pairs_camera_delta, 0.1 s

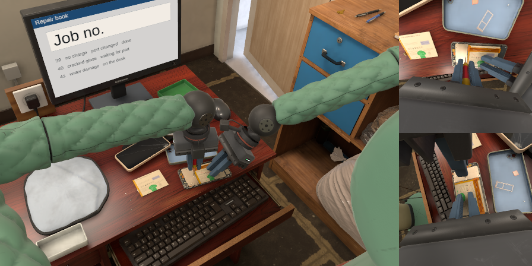R 39 106 1027, -66 67 34, -36 -68 64, 13. L -14 89 991, -4 70 72, 98 -11 16, 13. Base. Camera 824, 4 -70 -71

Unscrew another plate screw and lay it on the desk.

R: position x=+0 y=+4 z=+3 rotation rx=-0.1 ry=+0.4 rz=-0.4 grip=+1 | L: position x=-1 y=+2 z=+3 rotation rx=+1.1 ry=-20.0 rz=-20.2 grip=-13 | base forward=+0 left=+0 turn_left=+0.0
